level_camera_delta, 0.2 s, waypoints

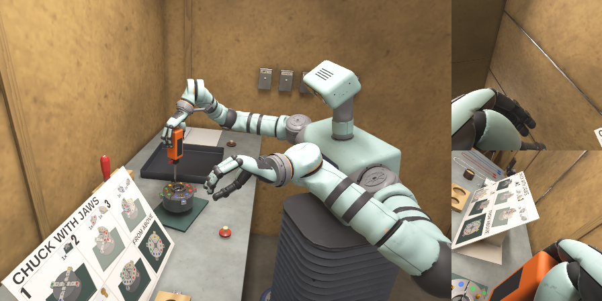R -152 414 943, -2 99 -10, -66 -9 -74, 35, tips 5 8 103, 17 54 105, 2 57 106. L -4 293 465, -75 58 -33, 45 81 38, 20, tips 13 -23 105, 17 -56 105, 3 -55 105. Base. Camera 678, 2 41 91, 100 -6 0

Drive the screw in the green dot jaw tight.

R501500502500484501485t513543488i500472486m503478489 L500500500500500500501t500500500 B500500500
